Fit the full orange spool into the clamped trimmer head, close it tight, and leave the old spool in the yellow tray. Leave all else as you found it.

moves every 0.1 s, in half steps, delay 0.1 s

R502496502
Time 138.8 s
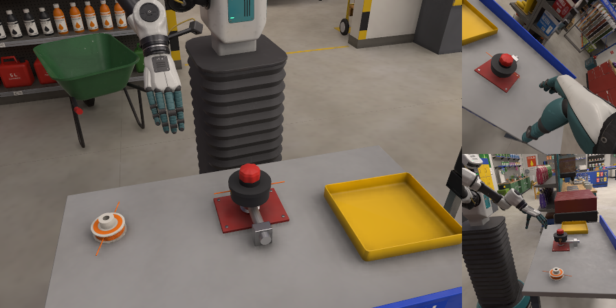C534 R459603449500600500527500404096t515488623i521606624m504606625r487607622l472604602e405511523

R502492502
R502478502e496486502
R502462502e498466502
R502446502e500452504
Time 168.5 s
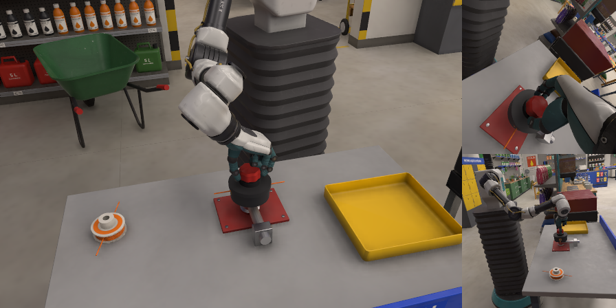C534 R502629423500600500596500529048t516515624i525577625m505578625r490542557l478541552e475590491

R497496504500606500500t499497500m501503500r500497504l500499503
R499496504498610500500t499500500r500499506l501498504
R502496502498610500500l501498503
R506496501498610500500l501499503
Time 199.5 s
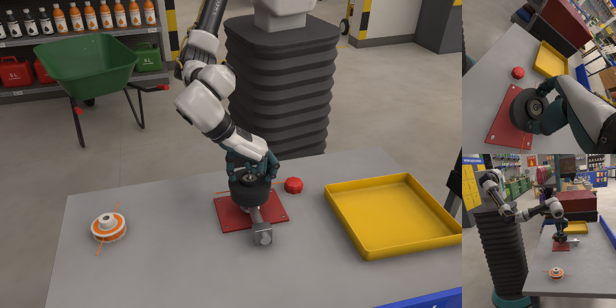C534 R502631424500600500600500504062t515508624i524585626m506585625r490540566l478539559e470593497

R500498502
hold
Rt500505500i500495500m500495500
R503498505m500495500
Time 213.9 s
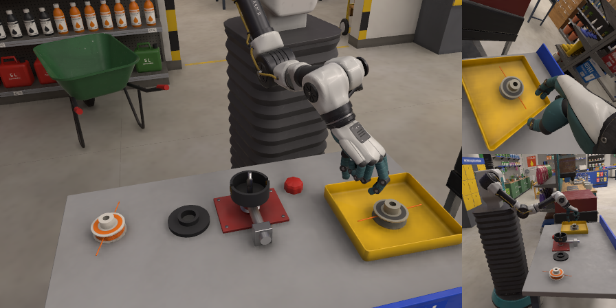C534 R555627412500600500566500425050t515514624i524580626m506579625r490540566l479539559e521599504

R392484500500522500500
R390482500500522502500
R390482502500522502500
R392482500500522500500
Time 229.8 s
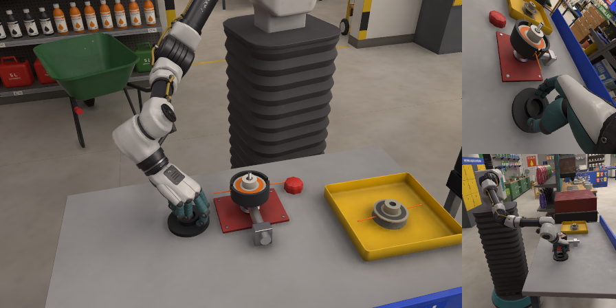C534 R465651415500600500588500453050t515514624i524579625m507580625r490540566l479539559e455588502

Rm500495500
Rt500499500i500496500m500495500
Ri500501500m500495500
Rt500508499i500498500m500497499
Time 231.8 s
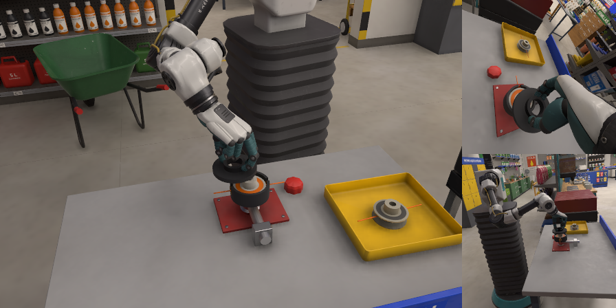C534 R498620423500600500588500453041t515518624i523574625m506574625r490542556l478541551e454591507

R533536508
R511532504
hold
hold
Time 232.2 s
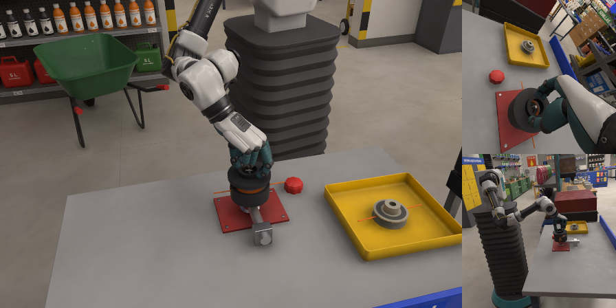C534 R502626424500600500588500453041t515518624i523574625m506574625r490543556l478542551e460596508

R502496502
hold
hold
R502500500
R504502499
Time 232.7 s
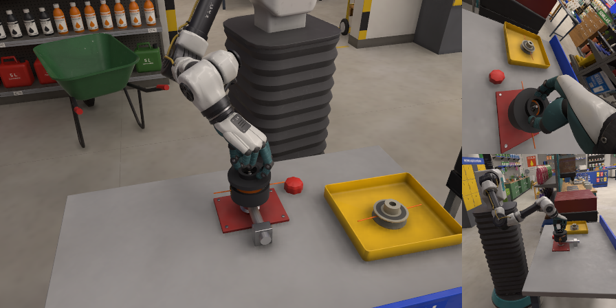C534 R502626424500600500588500453041t515518624i523574625m506574625r490543556l478542551e460596508

R504504499
R502506500
R502506502
R502508502
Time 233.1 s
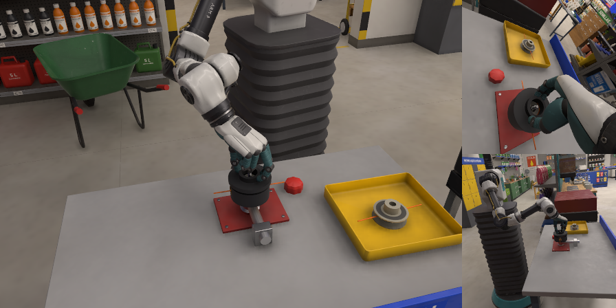C534 R502628424500600500588500453041t515518624i523574625m506574625r490543556l478542551e461597508

R502508502
R502508502
R502504502
hold
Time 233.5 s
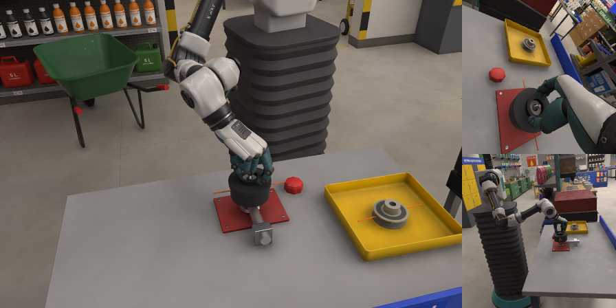C534 R502630424500600500588500453041t515518624i523574625m506574625r490543556l478542551e462597509

hold
R502496502
hold
R502500502
R502506502
R502512502
R502518502
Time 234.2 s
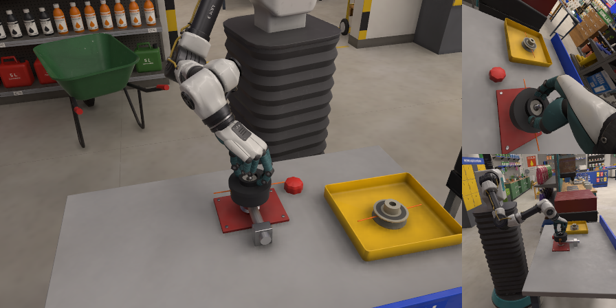C534 R502631424500600500588500453041t515518624i523574625m506574625r490543556l478542551e462598509

R502524502
R502530502
R502532502
hold
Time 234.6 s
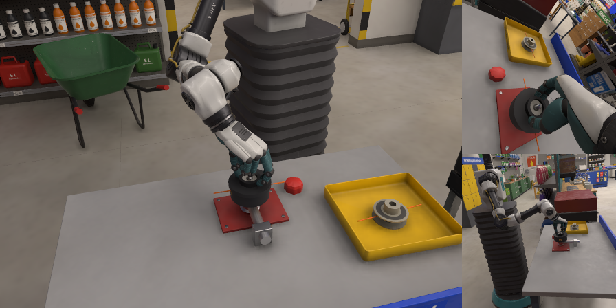C534 R502631424499600498588500453041t515517624i523573625m506574625r490543556l478542551e463598509

R500526502
R500516502
R500506502
R499498504
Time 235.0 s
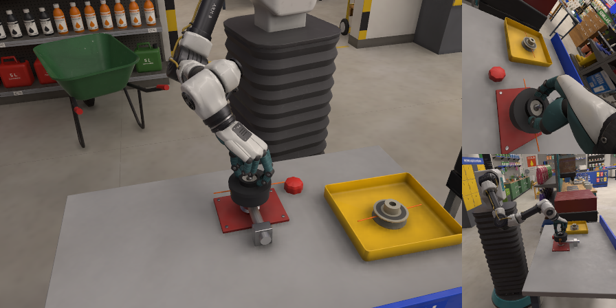C534 R502631424500600499588500453041t515517624i523573625m506574625r490543556l478542551e462598508

R501494504
R502492502
hold
hold
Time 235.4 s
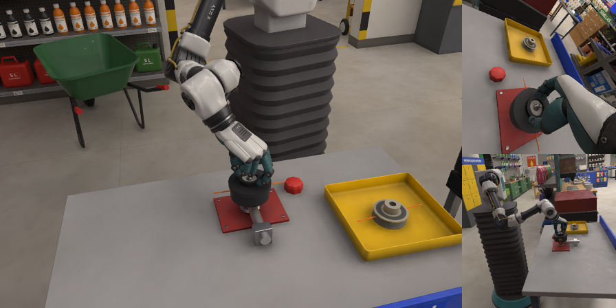C534 R502631424500600500588500453041t515517624i523573625m506574625r490543556l478542551e462598509

R502494502t502519496i499491498m500491497
Rt501500500i500499500m500499500
Rt500498500i500502500m500502500
Rt500496500i500504500m500504500
Rt500491500i500510500m500510500r500499502l500499501
Ri500511500m500510500r500498505l501497503
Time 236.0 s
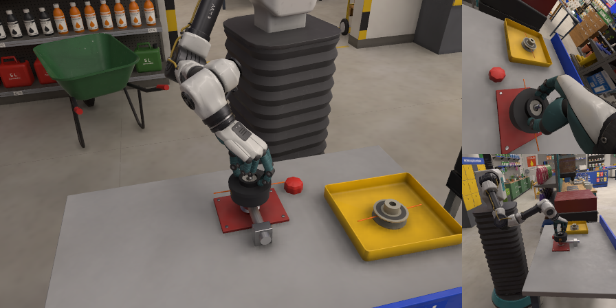C534 R502630424500600500588500453052t515512624i523579625m506579625r490543556l478542551e462598509

Rt500495500i500506500m500506500r500499504l500499504
Rt500499500r500498506l501499506
Rt500501500r500499505l501499505
Rr500499504
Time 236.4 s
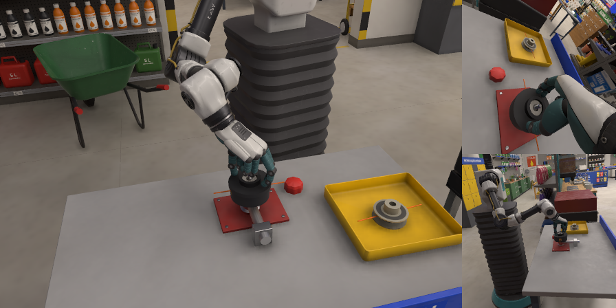C534 R502630424500600500588500453063t515507624i523585625m506585625r490541563l479540557e462598509

Rt500501500r500500502l500500502
Rt500501500r500500502
R502486502500498500500l500500501
R502468502500492500500
R507452505500488500500
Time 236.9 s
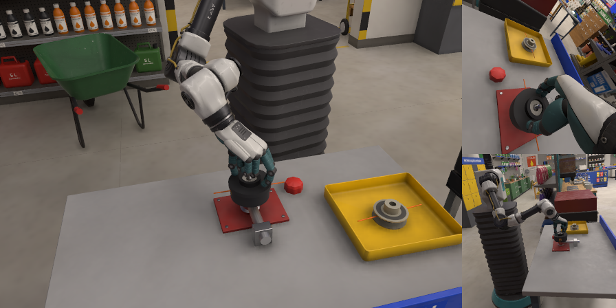C534 R502629424500600500589500454062t515508624i523585625m506585625r490541566l478539559e461597508

R518446513500486500500
R538458525500484500500
R558484539500482500500
R574510550500478500500
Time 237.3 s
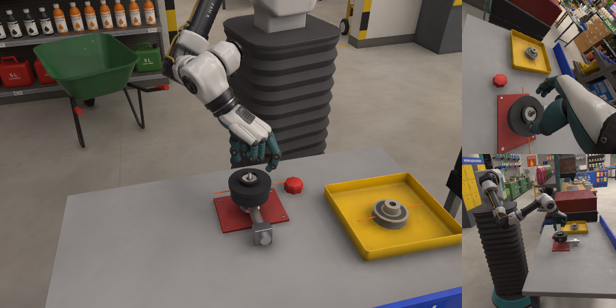C534 R507621427500600500593500464061t515508624i523585625m506585625r490541566l479539560e464597506

R578526553500476500500
R576538553500476500500
R570546548500478500500
R560554540500478500500
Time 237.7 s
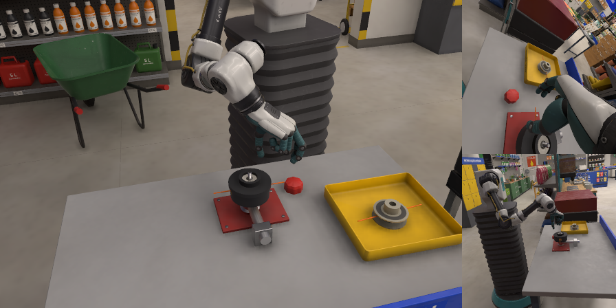C534 R522627437500600499598500479061t515508624i523585625m506585625r490541566l479539560e478606512

R544558528500480500500
R527556519500484500500
R516546513500488500500
R509530508500492500500
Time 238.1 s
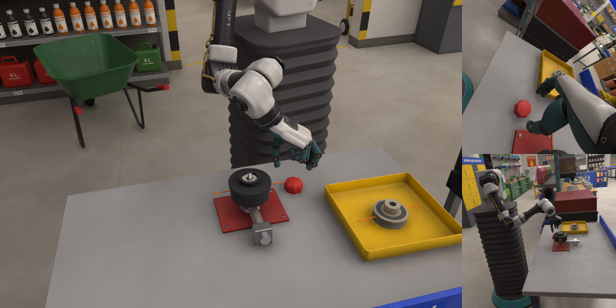C534 R530639443500600500600500492061t515508624i523585625m506585625r490541566l479539560e487610516

hold
hold
hold
hold
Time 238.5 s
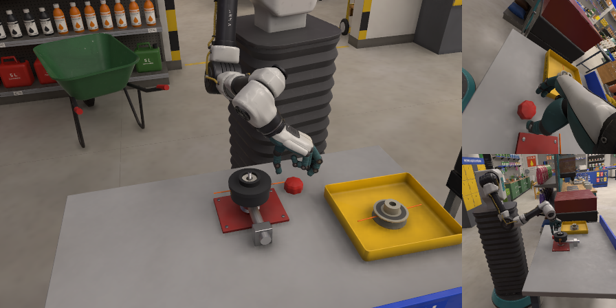C534 R531642443500600500600500495061t515508624i523585625m506585625r490541566l479539560e488610516

R504512501
R504528501
R504536503
R502532502
